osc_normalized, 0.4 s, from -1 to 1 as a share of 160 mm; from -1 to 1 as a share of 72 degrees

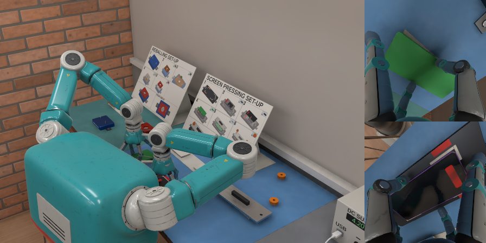R 291 -39 36, 0 -2 -100, 100 -6 0, 76, tips 0 -45 123, 91 0 113, 0 44 123, -91 0 113. L 359 204 29, 0 0 -100, -27 -96 0, 54, tips 0 33 123, 91 0 113, 0 -35 124, -94 0 111. Base. Camera -498 -955 938, 62 63 -47, 71 -71 -3

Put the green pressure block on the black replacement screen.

[0.040, -0.065, 0.203, 0.000, 0.000, 0.000, -0.21, 0.000, 0.000, 0.000, 0.002, 0.000, -0.002, 0.000, 0.000, 0.000, -0.001, 0.000, -0.001, 0.000, 0.000, 0.000, 0.000, 0.000, 0.000, 0.38, 0.000, -0.023, -0.009, -0.020, 0.000, 0.012, 0.000, 0.034, -0.015, 0.012, 0.000, 0.005, 0.000, 0.000, 0.000]
